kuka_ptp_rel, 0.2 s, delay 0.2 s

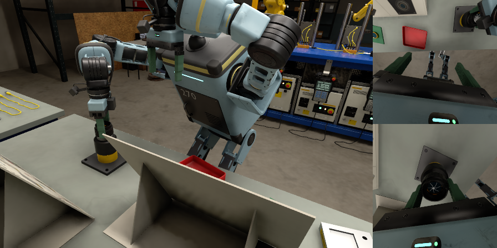R joints 135 9 -99 75 -73 87 -77, 549 -7 127, -1 1 -100, -63 -78 0, 59. L joints 159 34 -89 101 127 -105 72, 407 144 333, 0 0 -100, 0 -100 0, 110. Torso joints 376. Base. Camera 862 711 526, -62 -64 -45, -73 69 3

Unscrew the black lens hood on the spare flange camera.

R: PTP_REL {A1 -0.80, A2 0.11, A3 1.48, A4 0.01, A5 -1.31, A6 0.94, A7 -23.70}
R: GRIP(49.1)
L: PTP_REL {A1 0.09, A2 -0.01, A3 0.05, A4 -0.11, A5 0.04, A6 -0.10, A7 -0.04}
SET_torso({t1 -0.8})
